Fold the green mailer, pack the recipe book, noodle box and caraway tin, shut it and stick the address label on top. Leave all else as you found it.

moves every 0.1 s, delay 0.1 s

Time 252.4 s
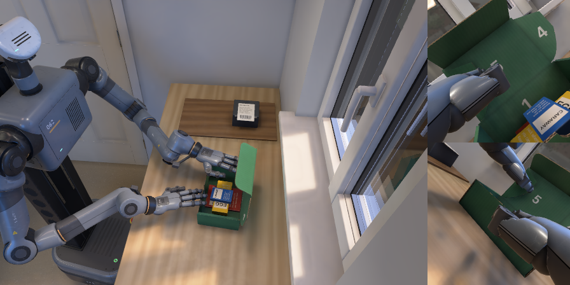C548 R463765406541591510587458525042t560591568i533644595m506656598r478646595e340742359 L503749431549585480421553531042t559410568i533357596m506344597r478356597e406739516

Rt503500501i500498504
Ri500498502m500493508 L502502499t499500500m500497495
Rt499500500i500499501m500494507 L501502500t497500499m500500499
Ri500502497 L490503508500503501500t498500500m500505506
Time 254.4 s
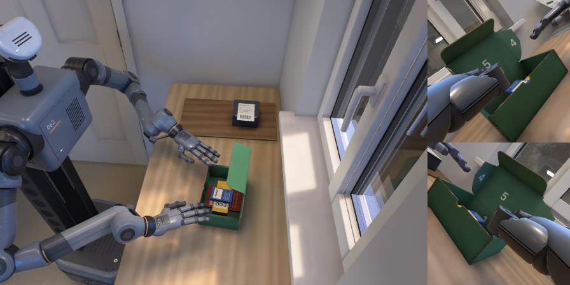C548 R467750379544589515583454530041t559590568i533643596m506653602r478643598e341722337 L475749448535590473428544554040t559409568i533357596m506347601r478356597e393728550

R516490455502496496500t503500501 L483499486503496503500
R524494464502498497500 L486503486502497503500t499500500
R534498475t499500500e537468493 L490508488502497503500
R541502484500500500500t497500499e542486502 L496513491
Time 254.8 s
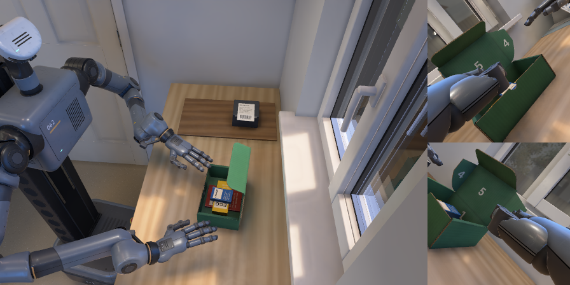C548 R475746360549585520579447533041t562590568i533643596m506653601r478644597e347700326 L467749442532592478424539551040t561409568i533357596m506347601r478356597e394732544

R547503492t498500499e543505511 L504517494t501500500
R544504497 L507518497500500501500t502500500
R533503499t502500501 L506513499t503500500
R518503500 L503507500
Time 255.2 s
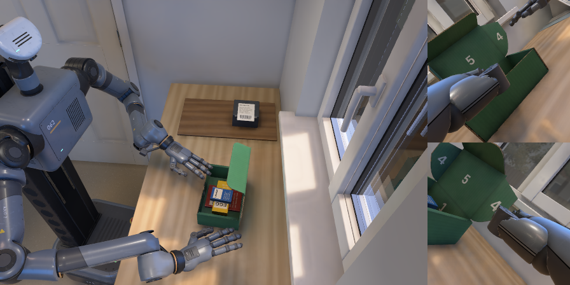C548 R494746355549585520578447532040t560590567i533643596m506653601r478644597e365700329 L468756439531593480422537550040t560409568i533357596m506347601r478356597e394735540

R507501500500500499500t499500500 L501503500t498500500
hold
Rt499500499
Lt500501500
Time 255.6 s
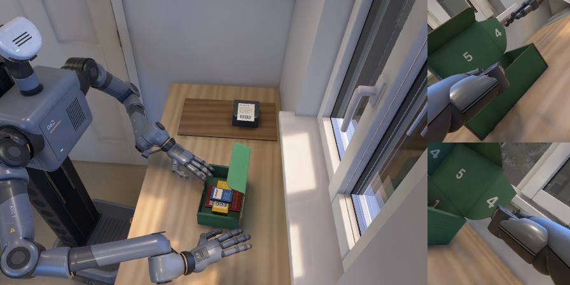C548 R499747355549585520578447533040t560590568i533643596m506653601r478644597e370702332 L469758439531593480422537550040t560409568i533357596m506347601r478356597e394736540

Rt502500500 Lt502500500
Rt503500501
L499498500t499500500
Rt498500500 L498498500
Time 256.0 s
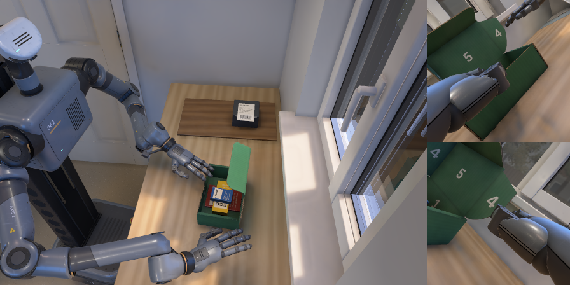C548 R499747355549585520578447533040t562590568i533643596m506653601r478644597e370702332 L469758439531593480422537550040t561409568i533357596m506347601r478356597e394736540

Lt499500500
hold
Rt501500500 Lt502500500
Lt503500500
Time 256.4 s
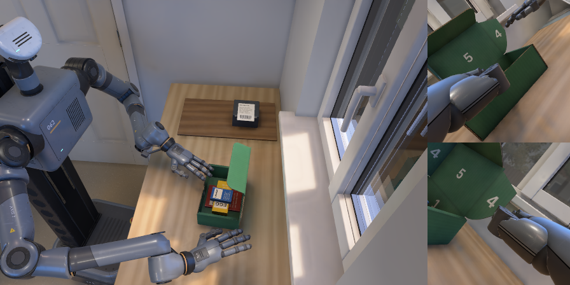C548 R499747355549585520578447532040t559591568i533643596m506653601r478644597e370702332 L468757439531593480422537550040t560409568i533357596m506347601r478356597e394736540

R501500503t503500501 L500505500
R504500507t502500500 L500516501t499500500
R507499510t499500500 L500524501t497500499
R507498510t497500499 L500526501t498500500
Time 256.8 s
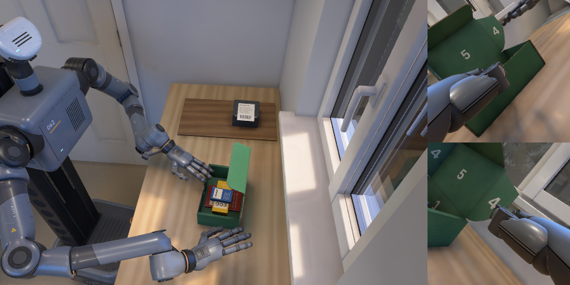C548 R500747357549585520578447532040t562591568i533643596m506653601r478644597e371702332 L468762439531593480422537550040t561409568i533357596m506347601r478356597e392736540

R501498510t498500500 L500522501i500502503
R490500510e493491493 Lt502500501i499506508m500502503r500500499
R483502510t502500500i500500501e484495491 L500514501t501500500i499508510m500506507r500501501
R480503513i500498503e479506494 Lt499500499i499508510m500507509r500503503
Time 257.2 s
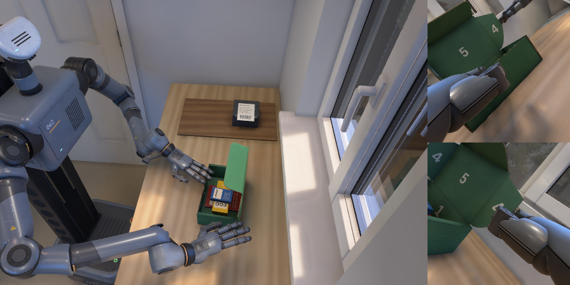C548 R498746361549585520578447532040t560591568i533643596m506653601r478644597e371700332 L469765439534591478423541549045t561409568i534352590m506342596r478352593e388738539

R480503517t499500500e478518499 Lr501507508
R482503521t498500500 Li499508510m500509511r501508510
R486503524t499500500i500500499 Lt500500501m500509511r501507508
R491502526i500502498 Lt502500501i499508510m500508510
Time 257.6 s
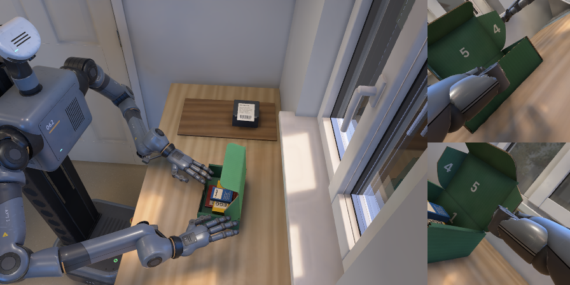C548 R488747369550584521578446532039t560591568i533641598m506653601r478644597e360710332 L469765439535591477424542549044t559409567i534353592m506344598r478355596e388739539

R496501526t502500500i500503496 Lt503500501i499508510m500506507r501508508
R500500526499500500500t503500500i501504495 Lm500503504r501506507
R503499527499502500500i501504494 Lt499500500i499508510m500501500r500504505
R505498528499506500500t499500500 Lt497500499i499507508m500497496r500503504
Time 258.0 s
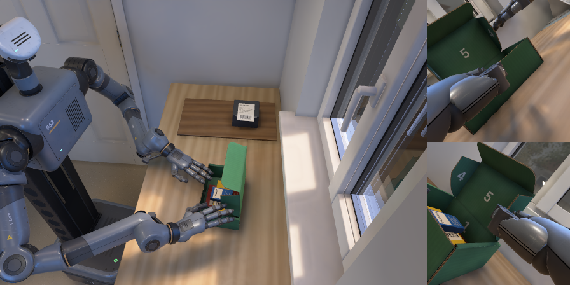C548 R487747379549585520579447532040t562591568i533643595m506653601r478644597e359717336 L469765439536591477424542549043t562409568i534354593m506344598r478357598e388739539

R506498528500509500500t497500500i500502498 Lt498500500i499505507m500497495r500503504
R505499527500511500500t498500500i500498504 Li500502503m500497495
R504500526499512500500 Lt502500500i500498498m500497495r501506506
R505501526499513500500t502500500i499494508 Li500497495m500497495r501504506
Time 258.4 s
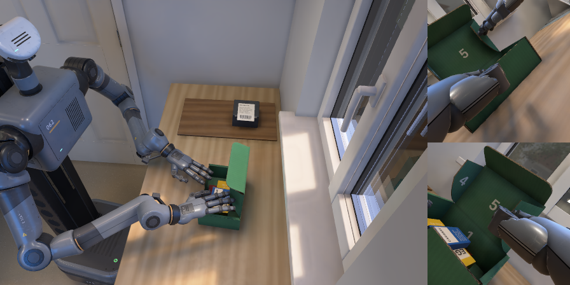C548 R489746391552585513582447520041t560591568i534645594m506652601r478644597e360733351 L468766439535591477424542550044t560409568i533356596m506341593r478352592e388739539

R509501525499513500500t503500500i500498502 Lt499500499i500497495m500498497r501506507
R515501522499512501500t502500500i500502497m500499501 Li500497496m500501502r501508510
R521501516499509501500t498500500i500503496m500498503 Li500498497m500505507r501508510
R525502508499505500500i500501499m500497504 Lt500500501i500499499m500508512
